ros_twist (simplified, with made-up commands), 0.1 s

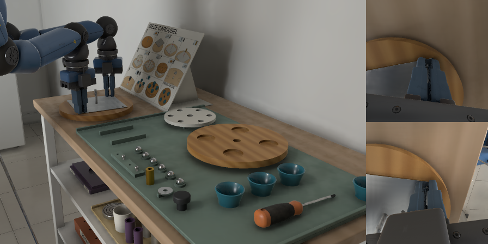R 356 131 35, 0 0 -100, -90 -43 0, 8. L 475 282 35, 0 0 -100, 96 -27 0, 8. Base. Camera 235 -1126 429, 32 88 -34, 94 -34 0

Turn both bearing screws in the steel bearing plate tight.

right_twist: {linear: {x: 0.000, y: 0.000, z: 0.000}, angular: {x: 0.00, y: 0.00, z: -2.04}}
right_gripper: {position: 0.000}
left_twist: {linear: {x: 0.000, y: 0.000, z: 0.000}, angular: {x: 0.00, y: 0.01, z: -2.13}}
left_gripper: {position: 0.000}
cmd_vel: {linear: {x: 0.000, y: 0.000}, angular: {z: 0.00}}
